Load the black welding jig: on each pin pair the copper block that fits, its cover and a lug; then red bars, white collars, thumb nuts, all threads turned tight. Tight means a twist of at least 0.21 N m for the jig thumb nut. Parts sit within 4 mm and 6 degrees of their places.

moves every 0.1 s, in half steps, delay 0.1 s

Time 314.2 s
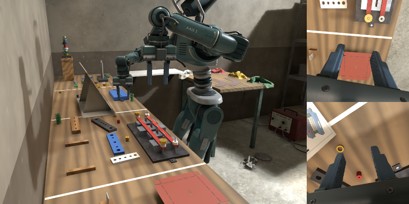C517 R455594576502600499600498504044e476540648 L498544446500600500598500519044e567513463

B516459441
B516459441
B516460441
B516461443
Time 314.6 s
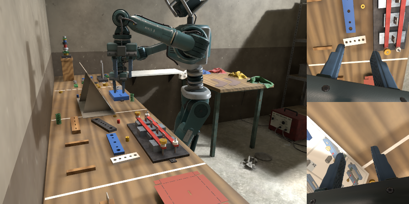C517 R445595612502600499599498487044e478540680 L465544477500600500600500502044e536513482

B515463445
B514465448
B513468452
B513470457
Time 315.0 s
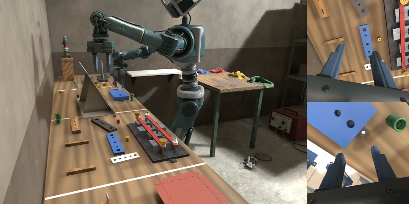C517 R441594651501600499595498469044e486540714 L436544514500600500599500485044e505513508

B511474462
B510478467
B508483473
B506487480
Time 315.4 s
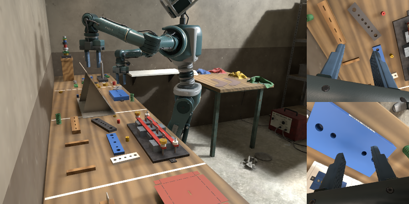C517 R441595672501600499592498460044e491540728 L423544537500600500597500475044e493513521

B504491487
hold
B504498494
B510498486
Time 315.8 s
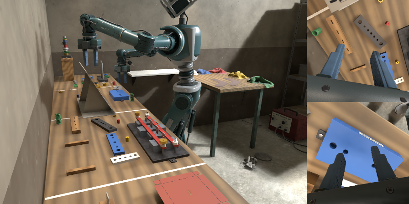C517 R442595682501600499590498456044e495540735 L419544547500600500596500471044e488513529

B519495473
B529492461
B537489450
B544487440
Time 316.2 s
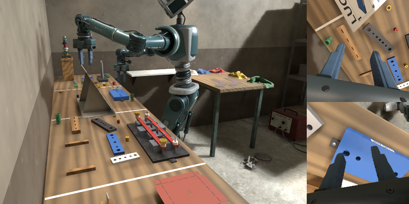C517 R438594696501600499586499449044e495540748 L403544564500600501593501463044e466513543

B549485432
B554483426
B556482422
B558481420
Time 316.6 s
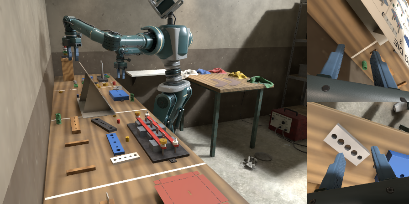C517 R433594732501600499574498433044e500540772 L372544609500600501584500445044e429513578

B558481419
B556482421
B553483425
B549485431
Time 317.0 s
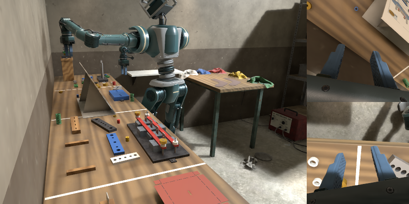C517 R436595769501600498559498419044e508540792 L352544662500600500571500429044e404513613

B544487439
B538489448
B530491459
B521494470
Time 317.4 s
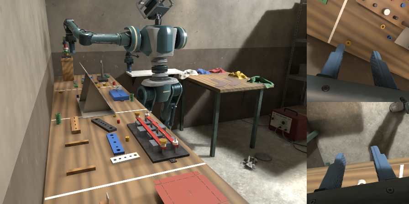C517 R445595801500600498543498410044e520540810 L342544711500600500557500418044e385513653

B512497483
hold
hold
hold
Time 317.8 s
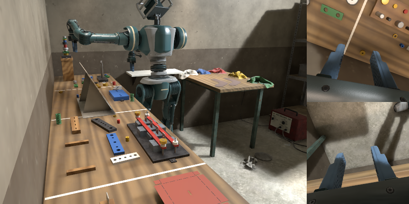C517 R449595811500600498538498407044e524540816 L341544727500600500552500414044e381513667

hold
hold
hold
hold
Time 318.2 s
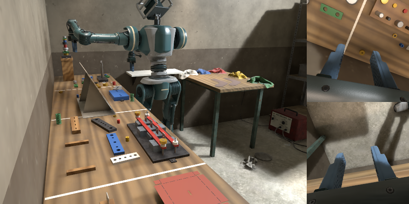C517 R449595810500600498538498407044e524540815 L342544726500600500552500414044e381513666

L493494488500486500500
L485490476500470500500
L479494470500462500500
L479502470500462500500
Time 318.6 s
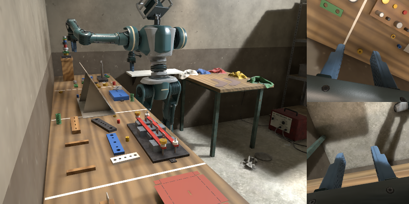C517 R449594811500600498538498407044e524540816 L340543724500600500560500420044e381513666

L479510470500462500500
L480512468500460500500
L480516468500460500500
L479520470500462500500
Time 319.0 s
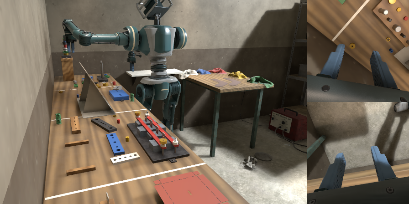C517 R449594811500600498538498407044e524540816 L335544716500600501582500443044e383515663

L479524470500462500500
L479526470498460499500
L479530470500460500500
L479534470500462500500
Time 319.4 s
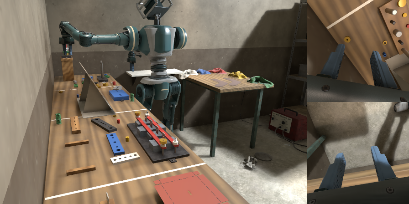C517 R449594810500600498538498407044e524540816 L331549711500600500594500465044e384515661

L480540468500462500500
L479546470500462500500
L479556470500460500500
L481564471500460500500
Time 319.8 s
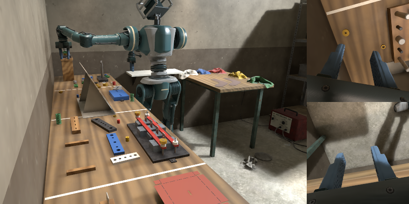C517 R449594811500600498538498407044e524540816 L327558703500600500600500495044e385517658

L481576471500462500500
L481588471500464500500e504510498
L483600475500468500500
L484606480500472500500
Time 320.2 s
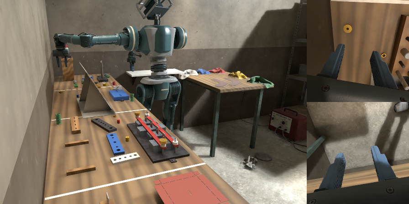C517 R449594810500600498538498407044e524540816 L323575697500600500597500523044e386518657

L490606486500480500500
L494598491500486500500
L496586495
L498568496500496500500
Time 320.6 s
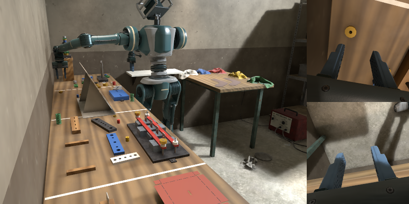C517 R449594811500600498538498407044e524540816 L321594694500600499594500535044e384518660

L500540500
hold
hold
L500498500
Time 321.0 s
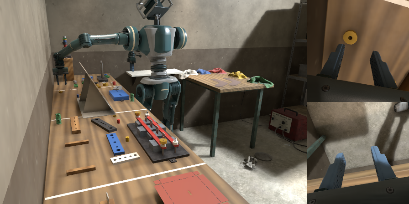C517 R449594811500600498538498407044e524540816 L320603694500600499593501536044e382517664

L498504499
L485524498
L474546496
L477556495
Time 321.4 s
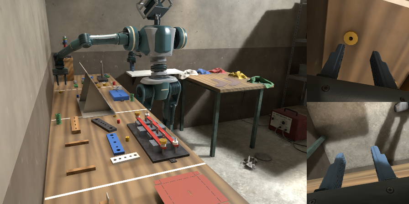C517 R449594810500600498538498407044e524540816 L319605693500600499593501536044e381517666

L488552497499500502500
L495542497e494522527
L498534499
L500528500
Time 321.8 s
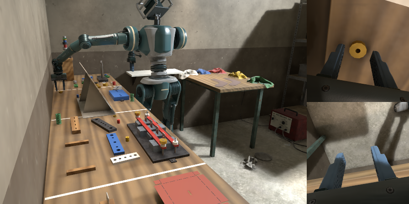C517 R449594811500600498538498407044e524540816 L316616692499600499593501536044e378522677

L499518502
L500508500
hold
hold
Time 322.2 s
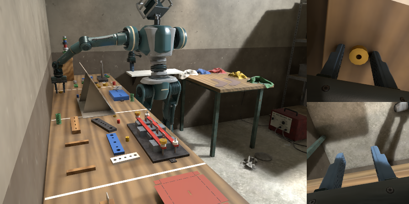C517 R449594811500600498538498407044e524540816 L316620693499600499593501536044e377523678

hold
L500500500500500500460
L500500500500500500460
L500500500500500500460
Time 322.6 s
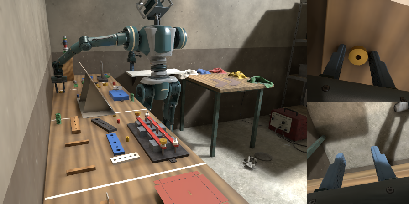C517 R449594810500600498538498407044e524540816 L316620693499600499593502536035e377523678

hold
hold
hold
R508496503 L500486500
R525490506500502500500 L500460500
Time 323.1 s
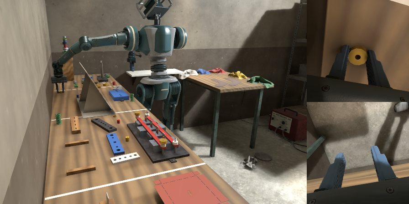C517 R449594810500600498538498407044e524540816 L316620693499600499593502536029e377523678

R542486512500504500500 L501430498
R557488515500506500500 L504408498
R566492519500506500500 L506398494
R575494520500506500500 L510394488
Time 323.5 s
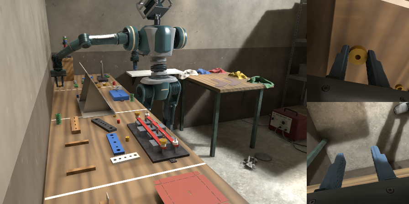C517 R459592813500600498535499406044e532540819 L317605693499600499593502536029e380518670

R579496522500506500500 L516394479500502500500
R580496523500506500500 L520396472
R580498523498508499500 L524400466e533506448
R581498521498508499500 L530404460
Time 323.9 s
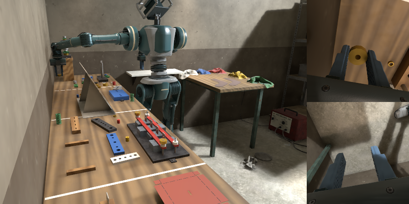C517 R475591818499600499531499405044e548540822 L320583688499600499593502536029e386516656

R581500521500508500500 L537408457
R580500523501506498500 L541410455
R580500523501506498500 L544410457498500499500
R580502523498506499500 L547412459
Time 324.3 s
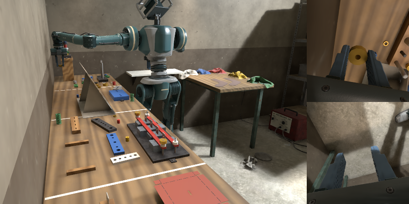C517 R492591822500600499526499403044e565539822 L328563679499600499593501536029e394517646

R581504521498506499500 L552414474e530482467
R581504521500508500500 L554414497500500500500
R580504523500508500500 L545426533e512450493
R579506522500506500500e568482475 L530446572e490442512
